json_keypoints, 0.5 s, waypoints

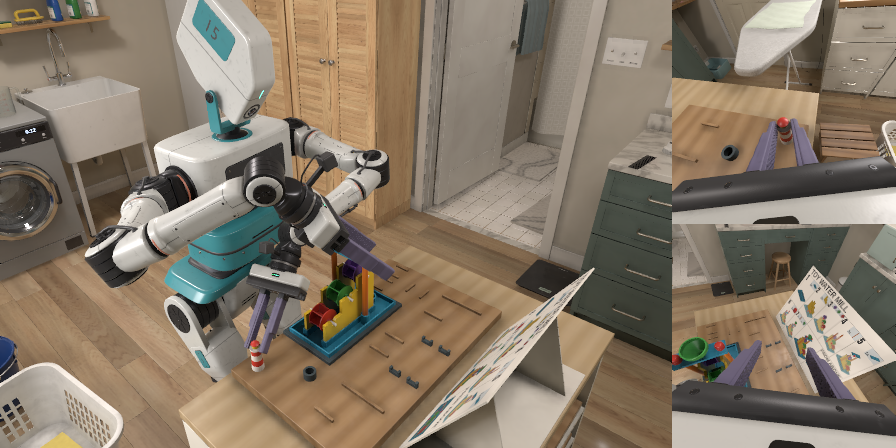R 601 -168 329, 43 56 -70, 80 -60 0, 80. L 379 -282 85, 17 -75 -64, -97 -23 1, 25. Camera 987 -792 832, -52 69 -51, 81 59 -3
{"right": {"points": [549.6, -235.4, 413.3, 561.6, -137.6, 328.5, 641.2, -198.0, 329.0]}, "left": {"points": [359.3, -192.6, 161.8, 357.6, -287.4, 85.0, 401.0, -277.4, 84.6]}}

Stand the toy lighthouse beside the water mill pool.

{"right": {"points": [549.6, -235.5, 413.1, 561.6, -137.7, 328.4, 641.2, -198.1, 328.8]}, "left": {"points": [385.1, -99.2, 318.7, 380.1, -188.7, 236.9, 414.6, -184.7, 237.9]}}
